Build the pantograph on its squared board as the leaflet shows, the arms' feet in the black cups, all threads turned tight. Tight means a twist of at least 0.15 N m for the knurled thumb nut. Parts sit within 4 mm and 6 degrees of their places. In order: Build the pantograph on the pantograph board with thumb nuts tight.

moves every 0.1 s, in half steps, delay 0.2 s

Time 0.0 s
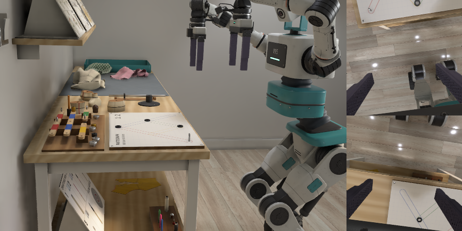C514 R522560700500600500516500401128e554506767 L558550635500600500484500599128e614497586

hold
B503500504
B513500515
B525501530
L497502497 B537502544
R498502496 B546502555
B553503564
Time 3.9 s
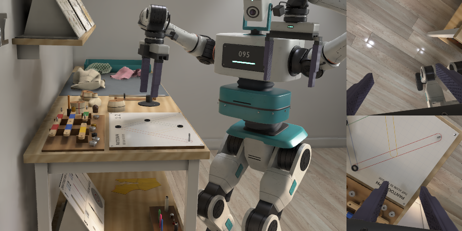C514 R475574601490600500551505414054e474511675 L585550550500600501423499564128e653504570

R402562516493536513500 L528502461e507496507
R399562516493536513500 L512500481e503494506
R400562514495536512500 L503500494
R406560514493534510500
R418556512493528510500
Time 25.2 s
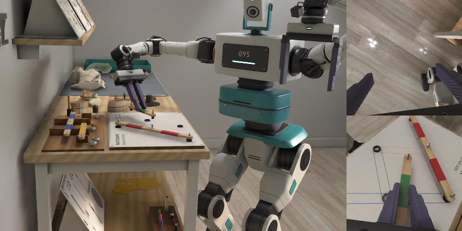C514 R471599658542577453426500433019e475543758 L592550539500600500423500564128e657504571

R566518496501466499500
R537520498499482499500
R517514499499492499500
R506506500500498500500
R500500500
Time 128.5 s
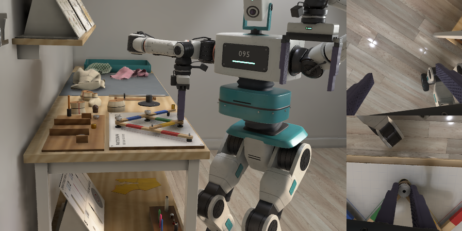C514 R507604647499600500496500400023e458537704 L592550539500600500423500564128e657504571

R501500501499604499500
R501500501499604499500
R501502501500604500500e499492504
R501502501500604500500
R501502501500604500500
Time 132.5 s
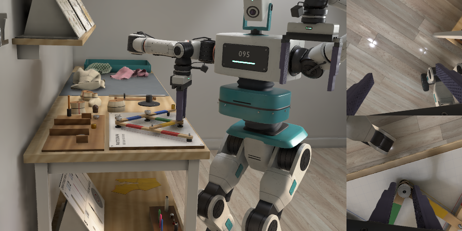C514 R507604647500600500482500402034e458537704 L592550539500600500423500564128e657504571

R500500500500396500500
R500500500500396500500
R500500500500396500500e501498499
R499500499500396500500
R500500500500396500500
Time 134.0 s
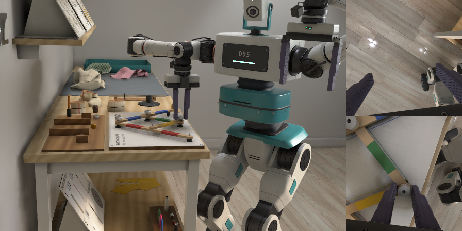C514 R507604647500600500596500528024e458539704 L592550539500600500423500564128e657504571

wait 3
R500500500500544500500e501492499
R500500500500588500500
R500500500500602500500
R500500500500604500500
R500500500500604500500e501494499
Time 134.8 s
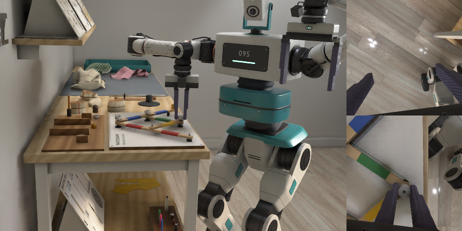C514 R507604647500600500599500487023e458538704 L592550539500600500423500564128e657504571

R500500500500604500500
R500500500500604500500
R500500500500604500500e501492499
R500500500500604500500
R500500500500604500500
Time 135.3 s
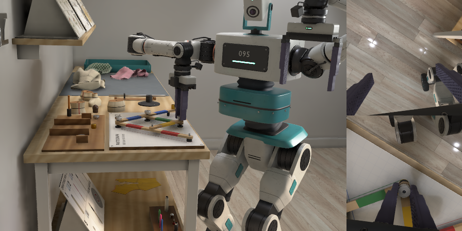C514 R507605647500600500544500410023e458538704 L592550539500600500423500564128e657504571

R500500500500604500500
R500500500500604500500e501494499
R500500500500604500500
R499500501500604500500
R500500503500604500500e501492501
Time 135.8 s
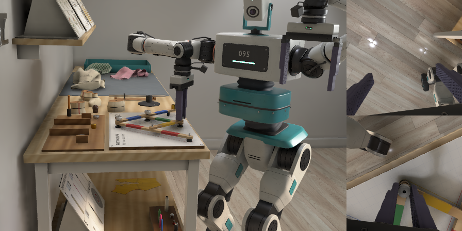C514 R507605647500600500450500414023e458537704 L592550539500600500423500564128e657504571

R501500501500604500500
R501500501500604500500
R501500501500604500500
R501500501500604500500e501494499
R501500501500604500500
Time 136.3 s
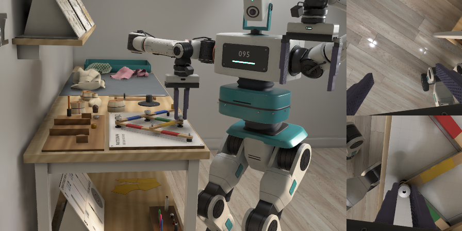C514 R507605647500600500400500494023e458535704 L592550539500600500423500564128e657504571

R501500501500604500500
R501500501500604500500e501494499
R501500501500604500500
R501500501500604500500
R503500500500604500500e500494500
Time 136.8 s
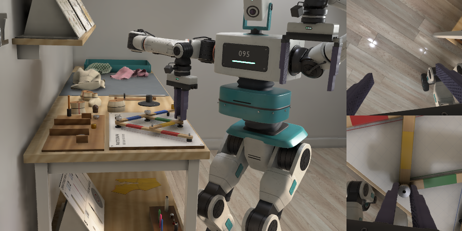C514 R507605647500600500440500580023e459534705 L592550539500600500423500564128e657504571

R503500500500604500500
R503500500500604500500
R501500501500596500511
R501500501500560500500e500490503
R501500501500522500500
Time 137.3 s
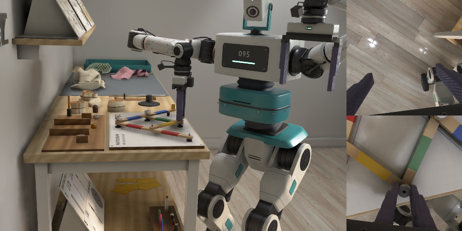C514 R507605647500600500533500595023e459533705 L592550539500600500423500564128e657504571

hold
hold
hold
R500500497500492500500
R499500499500456500500
R500500500500418500500
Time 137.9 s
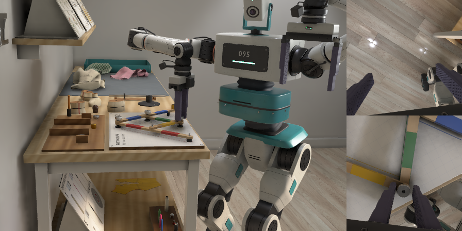C514 R507605647500600500549500587034e459532705 L592550539500600500423500564128e657504571

R500500500500400500500
R500500500500396500500
R500500500500396500500e499502501
R500500500499396499500
R500500500499396499500
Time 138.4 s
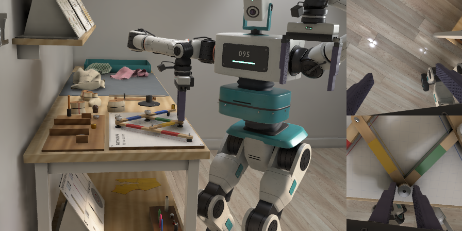C514 R507605647500600500480500598034e459534704 L592550539500600500423500564128e657504571

R500502500500396500500
R500500500500396500500e501502496
R500500500500396500500
R500500500500396500500
R500500500500396500500e499500501
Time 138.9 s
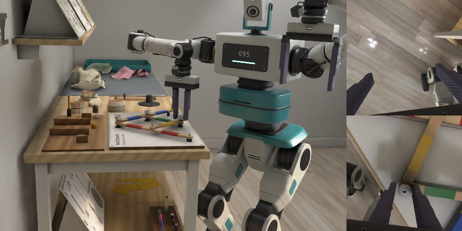C514 R507605647500600500407500538034e458535704 L592550539500600500423500564128e657504571

R500500500500396500500
R500500500500396500500
R500500500500396500500
R500500500500398500500
R500500500500398500500e500500500
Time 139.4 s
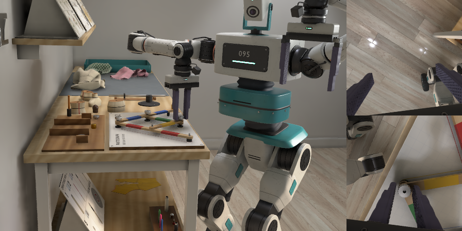C514 R507605647500600500417500444034e458536704 L592550539500600500423500564128e657504571

R500500500500396500500
R500500500500396500500
R499500501500396500500
R499500501500396500500e500500503
R500500500500396500500
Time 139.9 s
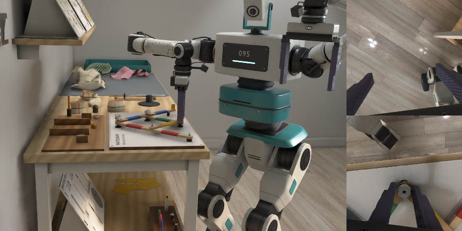C514 R507605647500600500501500400034e458537704 L592550539500600500423500564128e657504571

R501500499500396500500
R500500500500396500500
R500500500500396500500e501498499
R500500500500396500500
R500500500500396500500
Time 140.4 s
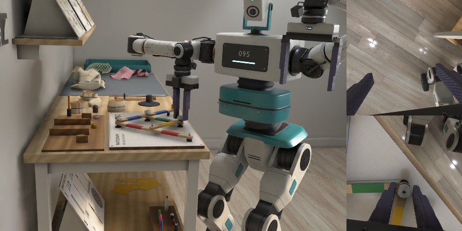C514 R507605647500600500584500445034e458539705 L592550539500600500423500564128e657504571

R500500500500404500500
R499500499499440501500
hold
hold
R501500501500500500466
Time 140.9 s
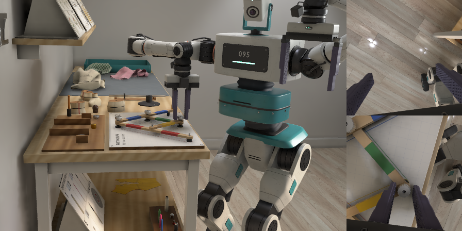C514 R507605647500600499597500526034e458539705 L592550539500600500423500564128e657504571

hold
R500500500
hold
hold
hold
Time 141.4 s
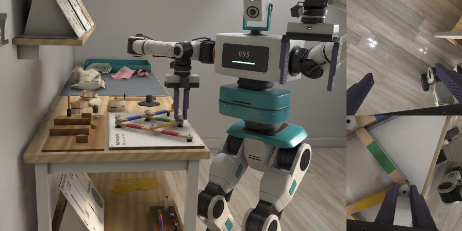C514 R507605647500600499596500528023e458539705 L592550539500600500423500564128e657504571

R500500500500544500500e500492500
R500500500500588500500
R500500500501604499500
R500500500501604499500
R500500500500604500500e500494500
R500500500500604500500
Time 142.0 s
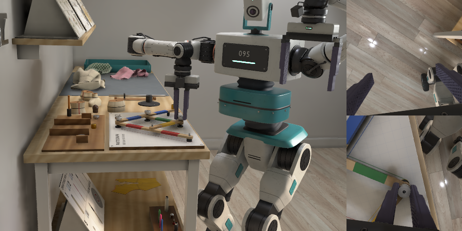C514 R507605647500600500594500467023e458538705 L592550539500600500423500564128e657504571

R500500500500604500500
R500500500500604500500
R500500500500604500500e500492500
R500500500500604500500
R500500500500604500500
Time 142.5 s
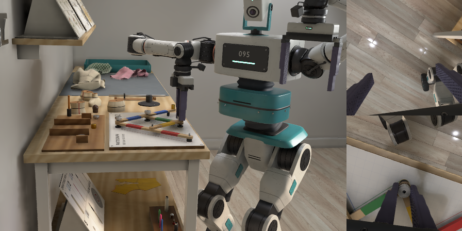C514 R507605647499600500525500403023e458538704 L592550539500600500423500564128e657504571

R500500500500604500500
R500500500500604500500e499494504
R500500500500604500500
R501500501500604500500
R501500501500604500500
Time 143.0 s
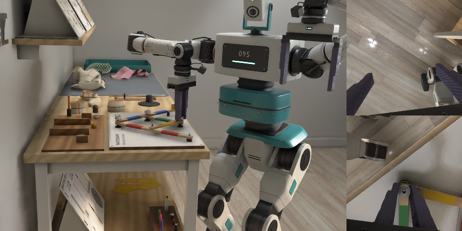C514 R507605647500600501433500426023e458536704 L592550539500600500423500564128e657504571

R501502501500604500500e499492504
R501502501500604500500
R501500501500604500500
R501500501500604500500
R501500501500604500500e501490501
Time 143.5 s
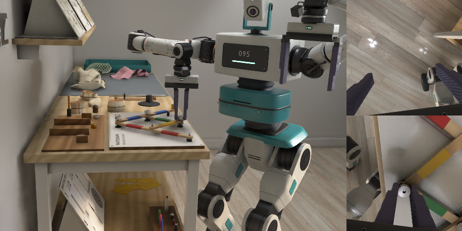C514 R507605647500600501401500515023e458535704 L592550539500600500423500564128e657504571

R501500501500602500500
R501500501500586500500
R501500501500566500500
R501500501500538500500
hold
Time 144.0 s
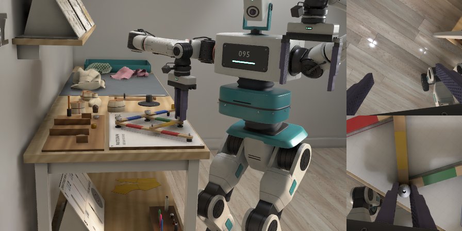C514 R507605647500600500448500585023e459534705 L592550539500600500423500564128e657504571

hold
R501500501500504500511
hold
hold
hold
